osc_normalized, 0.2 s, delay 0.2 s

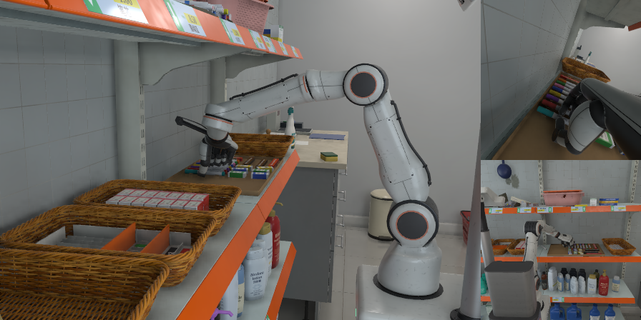R 690 -258 9, 30 -19 -93, 2 -98 21, 0, tips 25 52 154, 26 81 157, 9 62 99, -14 57 89, -30 57 80. Base. Camera 224 1214 357, 22 -96 -19, -97 -23 1

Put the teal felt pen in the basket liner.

[-0.002, 0.004, 0.043, 0.000, 0.000, 0.000, 1.00, 0.000, 0.000, 0.000, 0.000, 0.000, 0.000, 0.000, 0.000, -0.017, -0.002, 0.003, -0.017, -0.004, 0.007, -0.017, 0.000, 0.000, 0.000]
